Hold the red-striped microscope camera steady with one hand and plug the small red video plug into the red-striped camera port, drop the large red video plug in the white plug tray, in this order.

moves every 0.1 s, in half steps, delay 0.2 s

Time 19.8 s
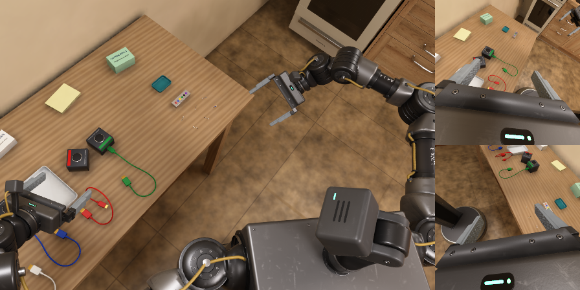C563 R570736403428561467443474578110e672687384 L441713326533556576593491465110e447693218

hold
R500506500 L500506500
R500518500e500518500 L500518500e500518500
R500538500e500538500 L500536500e500538500
R500552500e500552500 L500552500e500552500
R500556500e500554500 L500556500e500554500
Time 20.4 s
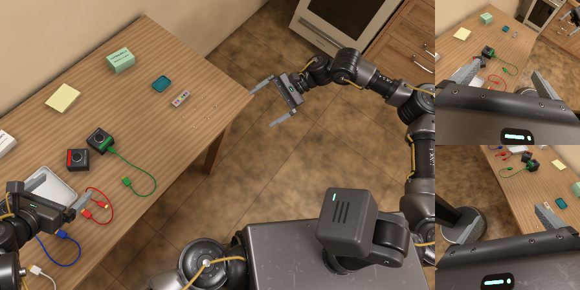C563 R570739403428561467443474578110e671688384 L441716326533556576593491465110e447694218

R500552500e500550500 L500554500e502548499
R502542499e500544500 L502542499e501544497
R502526499e502532499 L502528499e498534501
hold
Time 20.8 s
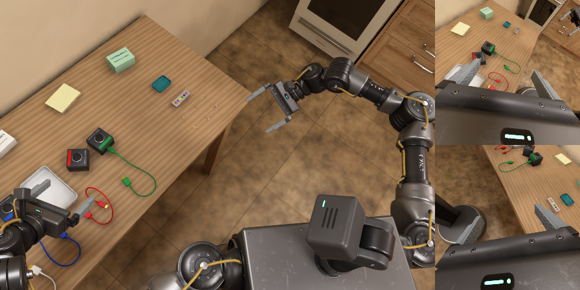C563 R570749403428561467443474578110e671698385 L441726326533555576593491465110e447704218

hold
R500500500
hold
hold
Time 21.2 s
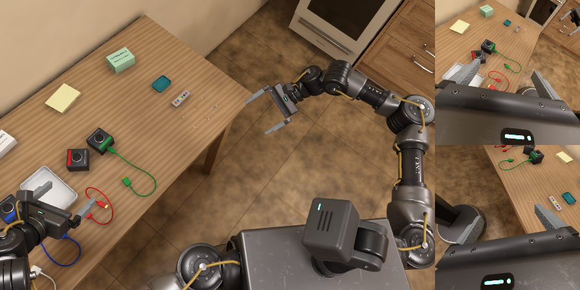C563 R570751403428561467443474578110e672702384 L441728326533556576593491465110e447708218

L497512512498496501500
L492528527496492502500
L482554551493484505500
L474576572490476506500
L469590587488470507500
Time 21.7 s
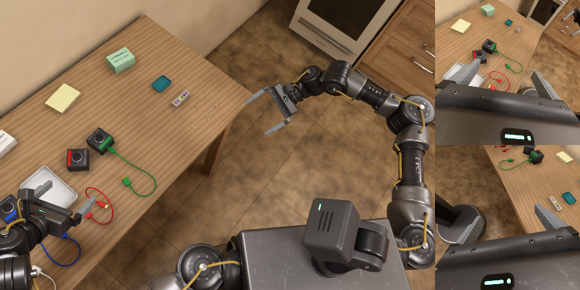C563 R570751403428561467443474578110e672702384 L441730328531556576594492468110e446708219

L467596592488468507500
Re500500500 L468598594487468510500e451508586
L467598592487468510496e452506596
L468594589489470509500e457504603
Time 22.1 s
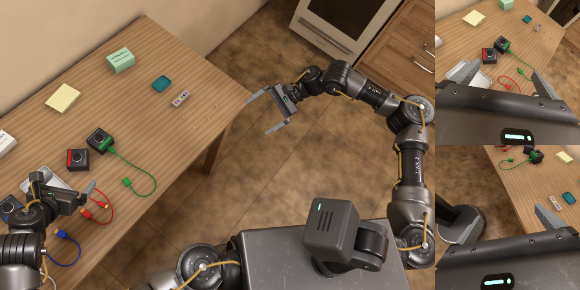C563 R570751403428561467443474578110e672702384 L435746343516563576599494484110e439709230

L471588580490472506497
L478572561493480505500
L487554542495488504497
L494534522
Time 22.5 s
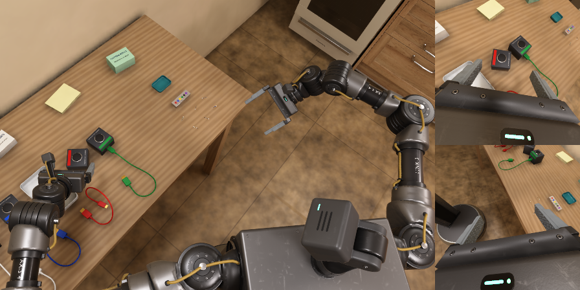C563 R570751403428561467443474578110e672702384 L430762358500569573600498501104e431710248

L497518512
L500508504
hold
hold
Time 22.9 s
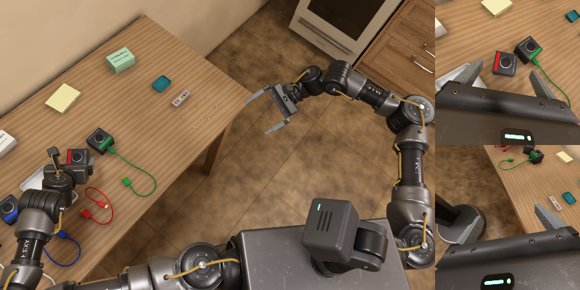C563 R570751403428561467443474578110e672702384 L428772366494571570600500509101e428710256

hold
L500506504
L498516510500498500500
L496532517
L497544523
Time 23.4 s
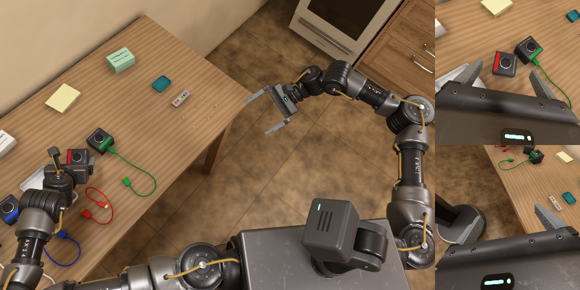C563 R570751403428561467443474578110e672702384 L428773366494571570600500509101e428710257

L496552528
L497554529
L496548526500498500500
L498536520
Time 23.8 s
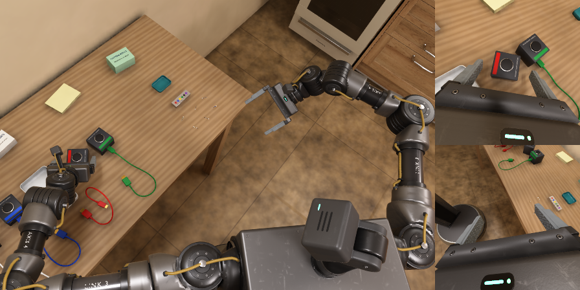C563 R570751403428561467443474578110e672702384 L427780371493571570600500510101e427710263

L499522513
L500512506
L499504503
hold
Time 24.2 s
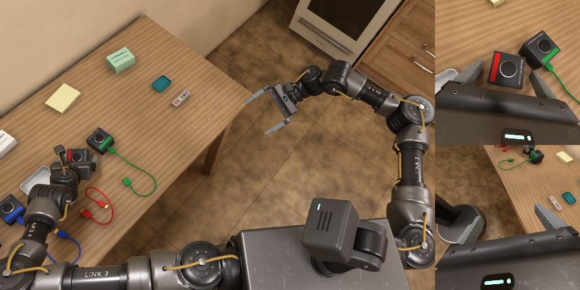C563 R570751404428561467443474578110e672702384 L426788375493571570599500510101e426712269

hold
L500500500500500500460
L500500500500500500460
L502500499500500500460
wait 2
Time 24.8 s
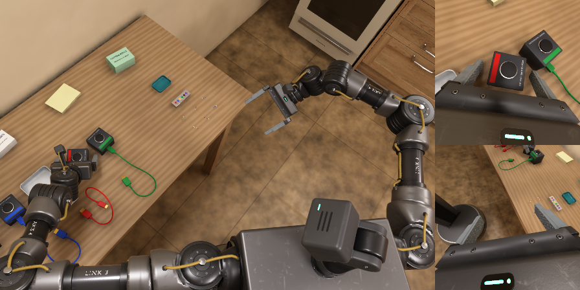C563 R570751403428561467443474578110e672702384 L426789375493571570599500510101e426712270

hold
L500498500500500500460
L500498500500500500460
L500500500500500500490
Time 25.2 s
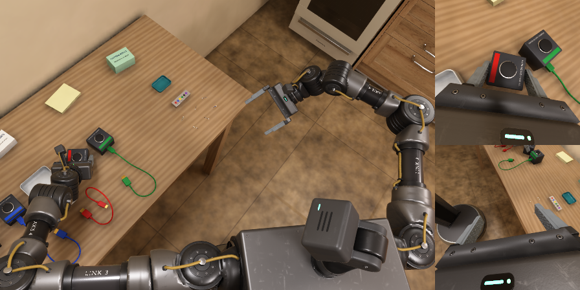C563 R570751403428561467443474578110e672702384 L426789375493571570599500510066e426712270

L500500500500500500490
L500500500500500500490
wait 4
L500488500
L502474499
L503446501
L509426501
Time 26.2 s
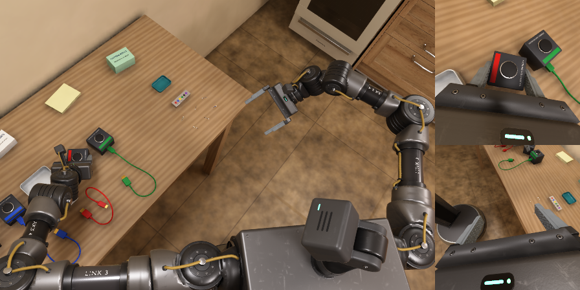C563 R570751403428561467443474578110e672702384 L426788375493571570599500510065e426712270

L520420502
L535428505
L561452511
L588472517
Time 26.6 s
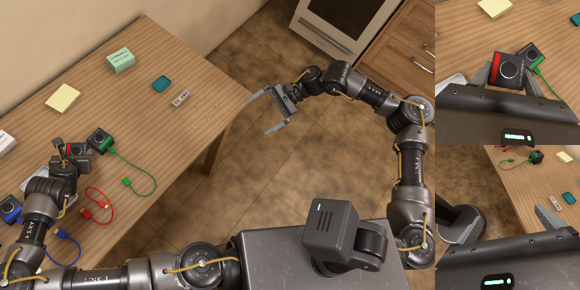C563 R570751403428561467443474578110e672702384 L429775375493571570599500511065e426710267

L611492521
L623498520
L626502521
L623500520e503498601
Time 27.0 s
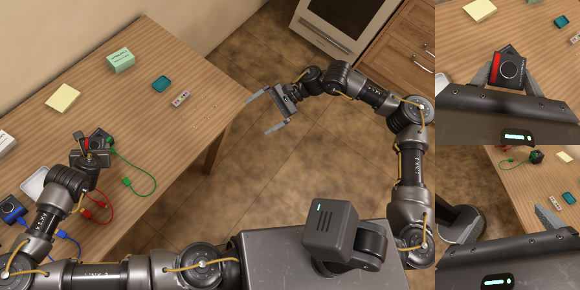C563 R570751403428561467443474578110e672702384 L445770379492571570599500511065e426710272

L623502520e513492618
L619506519e523486631
L600520516500500500500
L577534513
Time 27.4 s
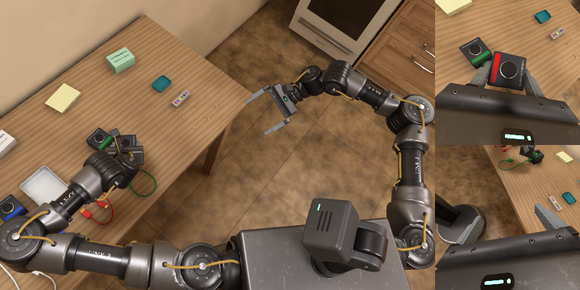C563 R570751403428561467443474578110e672702384 L469771382493571570599500511065e426710290

L546554507
L522568501
L506566498
L502554499
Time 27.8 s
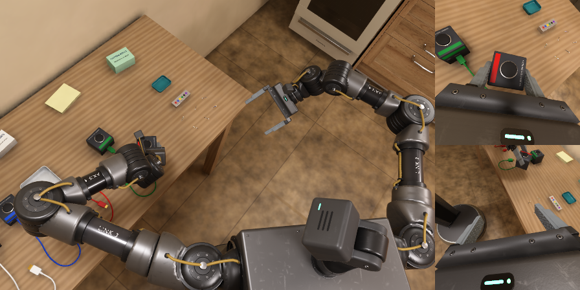C563 R570751404428561467443474578110e672702384 L482778385492571570599500511065e431711310

L502532499
L502518499
hold
L499502498500500500527
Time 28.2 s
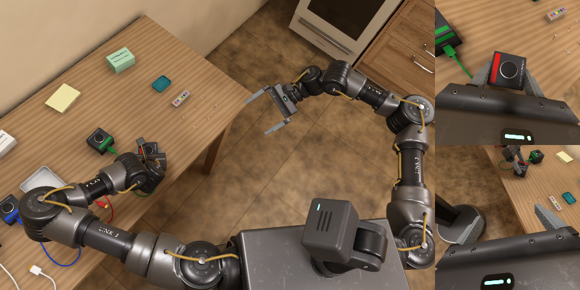C563 R570751403428561467443474578110e672702384 L483788385492571570599500511065e431718309

hold
hold
hold
hold
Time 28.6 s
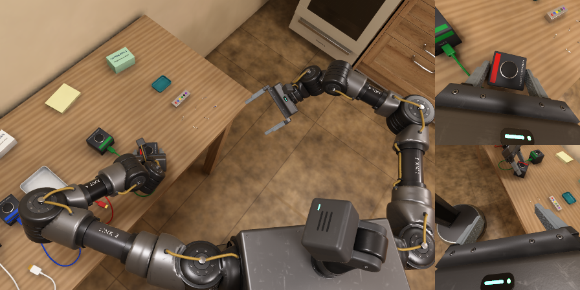C563 R570751403428561467443474578110e672702384 L483788385492571570599500511082e431718308

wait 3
L502488499
R497500499 L500472496
R485506495498502501500 L500450489499498498500
R468512492494506502500 L494438481497494497500
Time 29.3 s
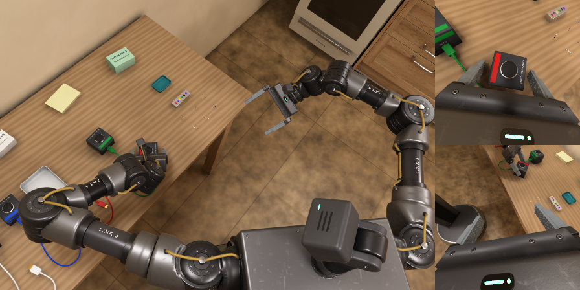C563 R570751403428561467443474578110e672702384 L483788384492571570599500511092e431718309

R438522483492512506500 L482442468489484494500
R411532474488518507500 L466460456482474488500
R392540470484520509500 L449480441473462483500e498448496
R383540469483522511500 L439492432467454479497e495448478
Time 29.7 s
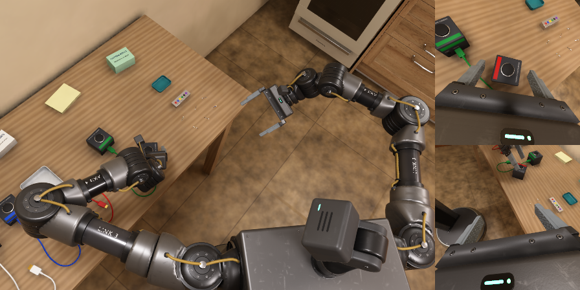C563 R564753402426559468446476581110e669705385 L482778381492573568599498514092e431711310

R380542468483522511500 L437496427465450478500e495446472
R382544467483524511497 L439498426464450476500e490458456
R385542468483522511500 L442498424466450475500e489472448
R385540470485522511495 L440498425466450475500e490482446
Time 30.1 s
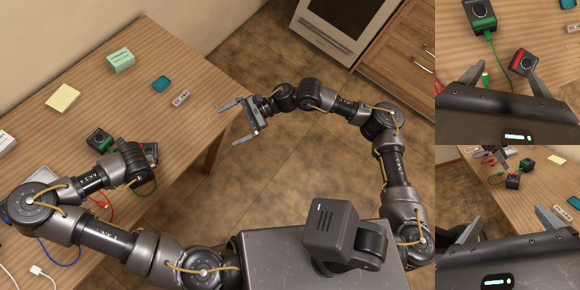C563 R543761396418551473459482589110e657719386 L472775369486585551591491541092e430702306

R385540468485522511500 L443498426465450478500e487492449
R383542469483524511500 L443496426464452476479e492496451
R385542470483524511500 L448496428467452477500e492490451
R393542473484522509496 L452498431469456478485e497480456
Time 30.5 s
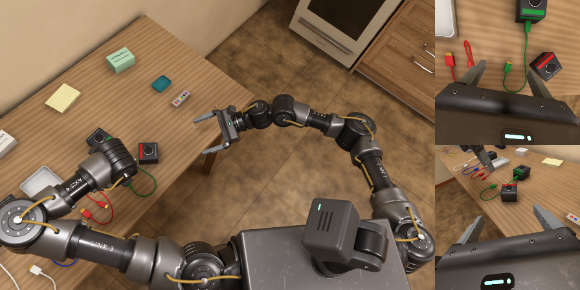C563 R521769390412543480473490596105e642733384 L461774355488596526571490570089e428698296

R410538477490516506500 L461504443475464482500e499484468
R433530485493512505497 L471512458482476488488e499490477
R458522492 L485514474489486494500
R479514496 L493512488
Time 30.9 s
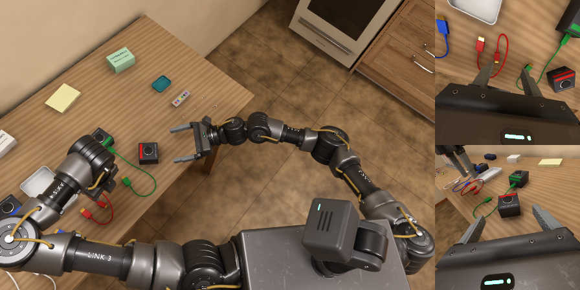C563 R501777385407535487486499599101e626744377 L451774343497600505547497588060e427696287

R494506500
hold
hold
hold
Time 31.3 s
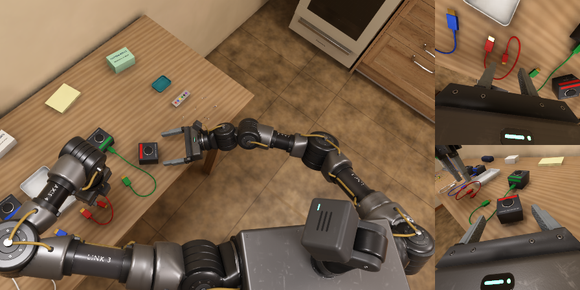C563 R495780384407534489489500599098e620747374 L449776340500600500541500591048e427696285

R491506499 L499500498498500496478
R480514500 L497500497496500495500
R464524498 L491500495490500491500
R453532496 L487500495487500490500
R451534497500502500500 L485500495486498487500
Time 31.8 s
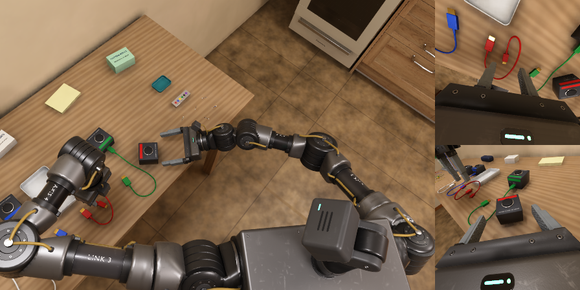C563 R493781384407534490489500599098e618747373 L449776339502600499542500591042e427696285

R457530496 L487500495486498487500
R473520498 L487502495486498487500
R485512500 L490502496488500488500
L496512495494500490500
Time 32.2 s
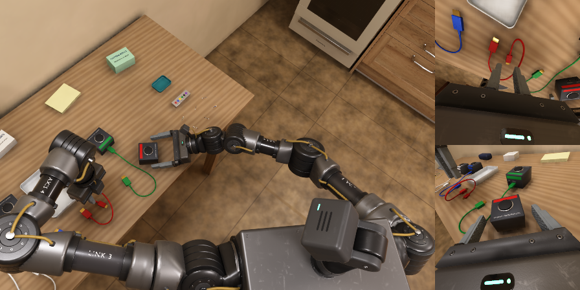C563 R485787383407534490489500599098e608748368 L446777338510599490541505591026e427694288

L500524496497500493500
L506536493500500496500
L507540497505500496500e493536488
L510542498507500497500e493540483
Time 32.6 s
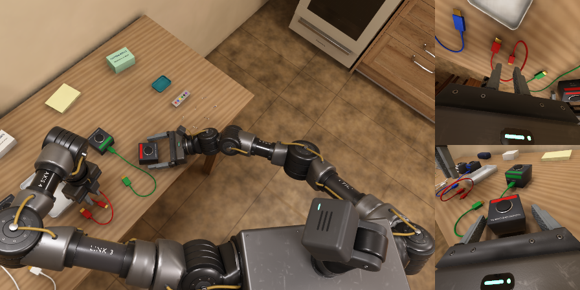C563 R483789383406534490490500599098e605748366 L445779337517597484541507591026e428694291

L511538500507500497500e493538483
R499500498 L510532502506500498500e496524491
L510526504506500498500e497518493
L509520505e495514493
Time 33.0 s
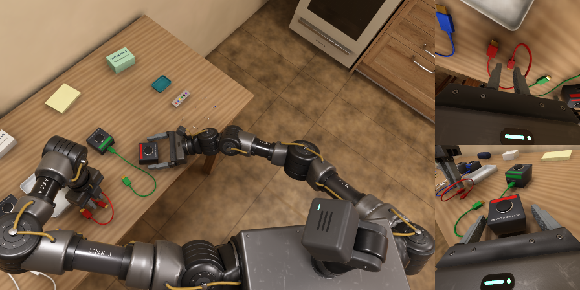C563 R483789383407534490490500599098e605748366 L447787337519597487542504591026e427700289

L506512504504500498500
L503506501
hold
hold
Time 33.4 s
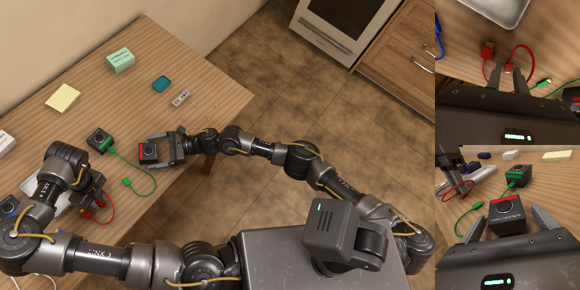C563 R482789383406534490490500599098e604748366 L448791338520597490542501591026e426703288

R500500500500500500460
R500500500500500500460
R500498500500500500460
hold
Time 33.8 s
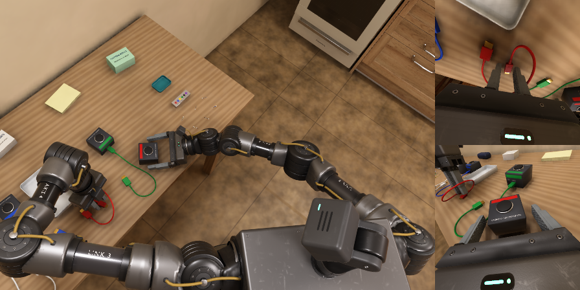C563 R482789383406534490490500599098e604748366 L448791338521597490542500591026e426703288

hold
hold
R502500499500500500460
R502500499500500500460
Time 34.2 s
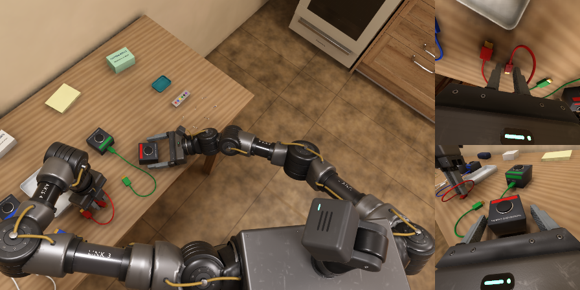C563 R482789383407534490490500599087e604748366 L448791338521597490542500591026e426703288

R500500500500500500460
R500500500500500500490
R500500500500500500490
R500500500500500500490
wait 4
L500500500498500496497
L500500500497500493500
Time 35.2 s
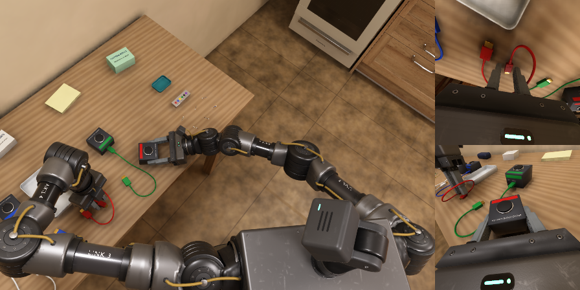C563 R482789383407534490490500599065e604748366 L448791338521597490542500591026e426703288

L500500500495500487500
L501500497493500483500
L501502497493498483500
L501504497494498485500
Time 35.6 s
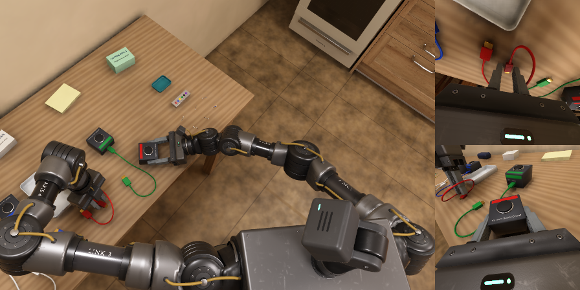C563 R482789383407534490490500599065e604748366 L448791338526596488542500591023e426703289

L504508498496500491500
L504510500
L504512500e499510503
L502510499e500512500
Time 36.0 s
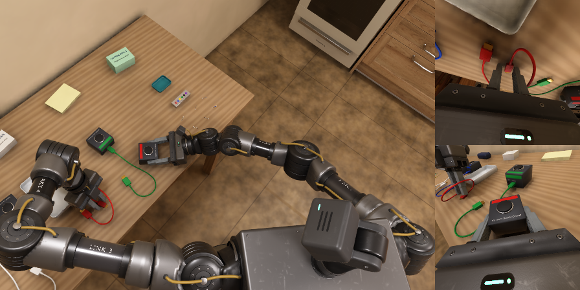C563 R482789383407534490490500599065e604748366 L449792337534593485541500591023e427703291

Le502512499
hold
hold
hold
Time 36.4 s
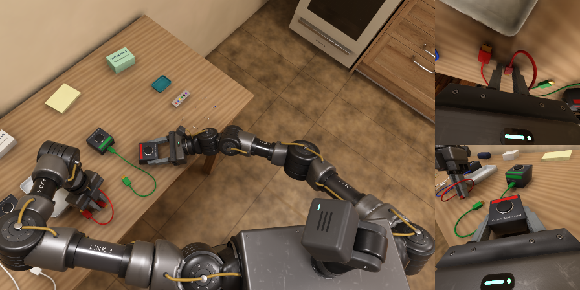C563 R482789383407534490490500599065e605748366 L449794337534593485541500591023e427705292

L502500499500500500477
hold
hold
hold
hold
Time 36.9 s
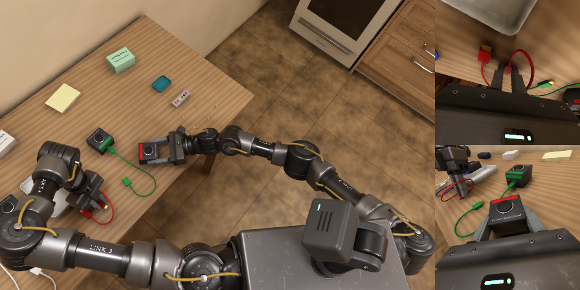C563 R482789383407534490490500599065e605748366 L449794337534593485541500591016e427705291

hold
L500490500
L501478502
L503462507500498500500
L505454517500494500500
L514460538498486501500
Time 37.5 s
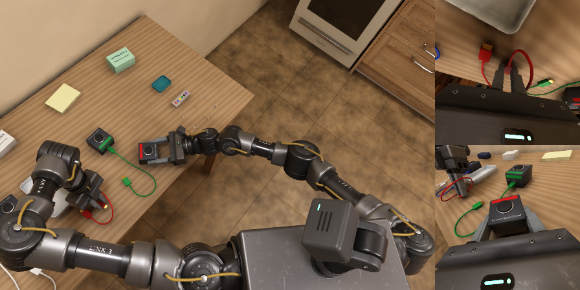C563 R482789383407534490490500599065e605748366 L449793337534593485541500591015e427705291

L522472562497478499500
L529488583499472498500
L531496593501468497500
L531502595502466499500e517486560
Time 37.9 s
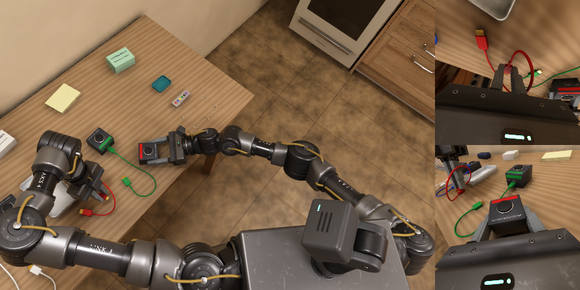C563 R482789383407534490490500599065e604748366 L451785344535593487534500594016e427702294

L532502597502466499500
L532500597502466499500
L531500595501466497500
L529502585501470497500
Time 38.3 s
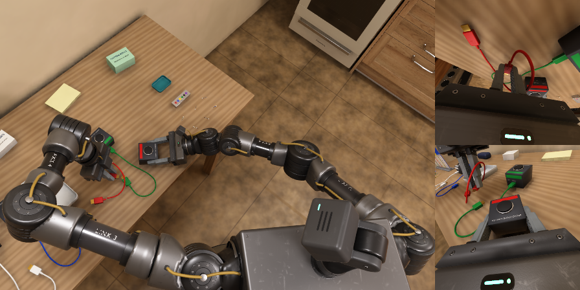C563 R482789383407534490490500599065e604748366 L457785362538592495513500599015e430699306

L529506570502476499500
L524508546502484499500
L519508525
L508504510500496500500
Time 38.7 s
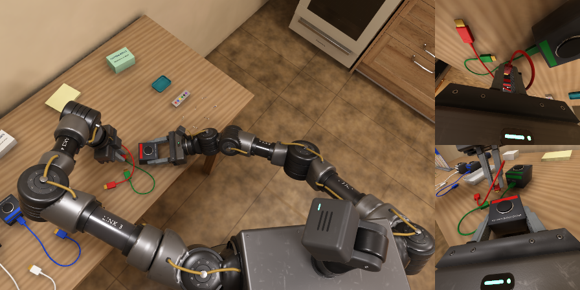C563 R482789383407534490490500599065e604748366 L463785378539592503493500600015e434700317

L503502503
hold
hold
hold
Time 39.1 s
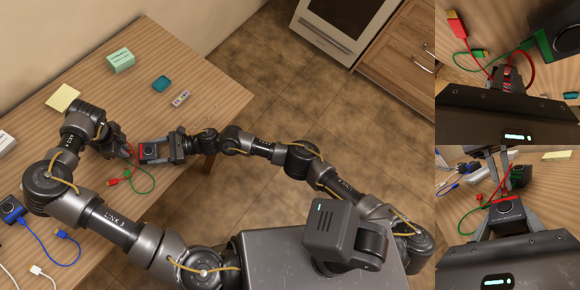C563 R482789383407534490490500599065e604748366 L465786381539592504489500599015e435701319

hold
hold
hold
L504504498
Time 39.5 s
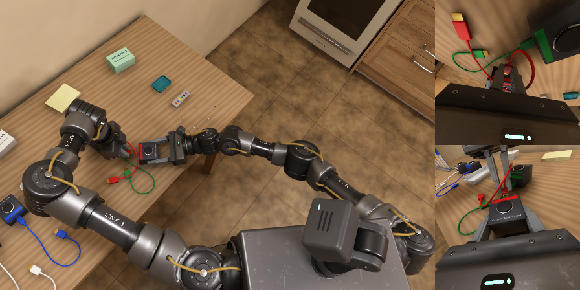C563 R482789383407534490490500599065e604748366 L465786381539592504489500599015e435701319

L506510500
L511518500
L514522498
L515520500
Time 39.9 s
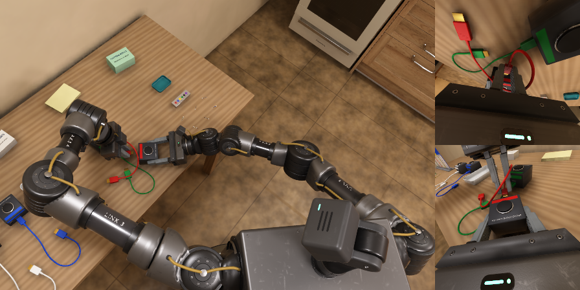C563 R482789383407534490490500599065e604748366 L466787381539592504489500599015e435702319

L513512501
L512504502
L511502500
L509502501
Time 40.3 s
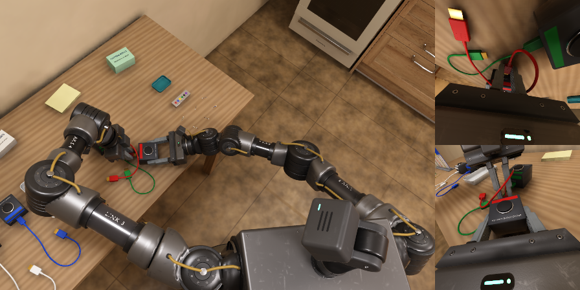C563 R482789383407534490490500599065e604748366 L468791381539592504489500599015e436703320

L507500501
L509500501
R500500500 L511500500
R498500501 L513500501501500497500
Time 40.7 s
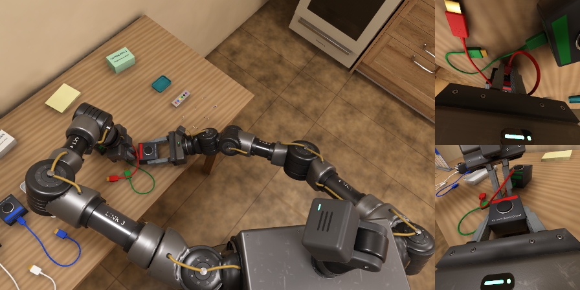C563 R482789383407534490490500599065e604748366 L470791381539592504489500599015e436704320

R496500500 L516500502500500496500
R493500499 L518500501500500494500
R491500499 L520502500500502494500
R488500498 L520502500
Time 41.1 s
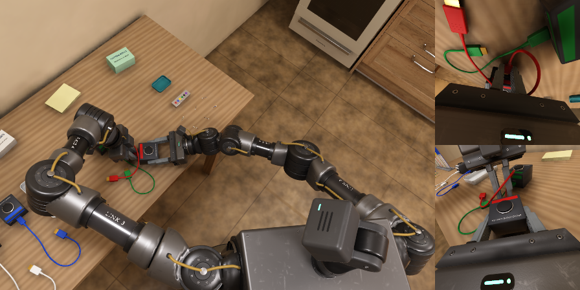C563 R483789383407534490489500599065e604748366 L471791382539592505489499599015e436704320

L518500501
L518500501500502496500
hold
hold
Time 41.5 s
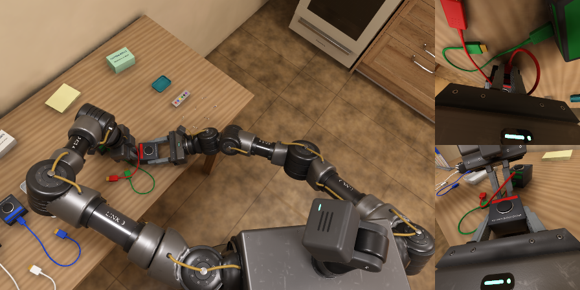C563 R483789383407534490489500599065e604748366 L472791382540591505489500599015e436704321

R490500498 L511500500
R493500499 L509500501500502496500
R496500500 L504500500499502498500
R497500499 L500500500500502500500
R500500500 L497500499501502502500
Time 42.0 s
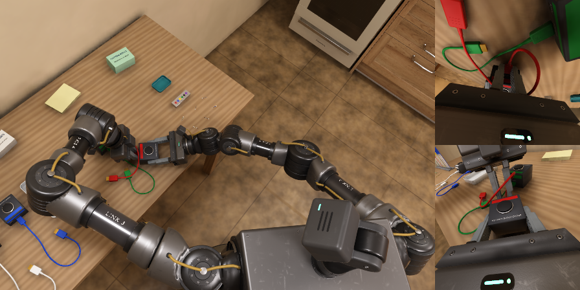C563 R483789383407534490489500599065e605748366 L472791382540591505489500599015e436704321

R502500499 L495500498
hold
R503500501
L496500500
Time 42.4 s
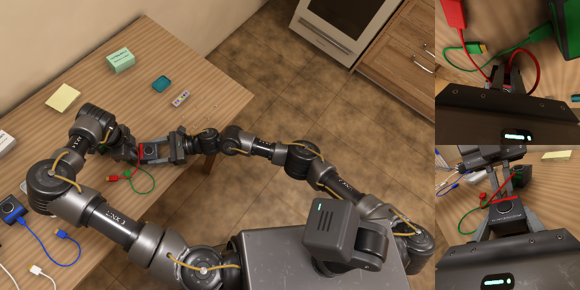C563 R483789383407534490490500599065e605748366 L472791382540592505490500599015e436704321

hold
hold
R503500501500500500527 L497500499499500503514
L500500500499500503510e502492504
Le502490504
